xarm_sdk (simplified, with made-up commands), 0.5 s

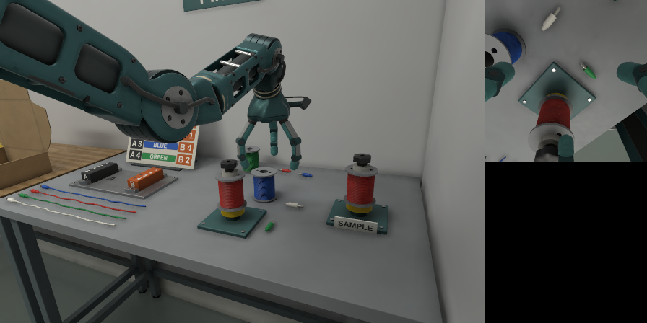R 685 97 156, 1 0 -100, -87 -50 -1, 110, tips 0 -65 153, 56 32 153, -52 30 153. Base. Camera 153 -329 377, 68 66 -31, 68 -73 -6
arm.set_servo_cartesian([684.7, 96.6, 155.6, -179.6, 0.0, -60.3])
arm.set_gripper_position(630)
arm.move_thumb(0.0, -64.8, 152.6)
arm.move_index(55.5, 32.0, 152.9)
arm.move_middle(-52.2, 30.1, 152.7)
base.move(0.0, 0.0, 0.0)

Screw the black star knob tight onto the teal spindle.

arm.set_servo_cartesian([616.1, 139.8, 155.1, -179.8, 0.0, -60.2])
arm.set_gripper_position(646)
arm.move_index(55.8, 32.1, 152.9)
arm.move_middle(-55.9, 32.4, 152.7)
base.move(0.1, 0.0, 0.0)
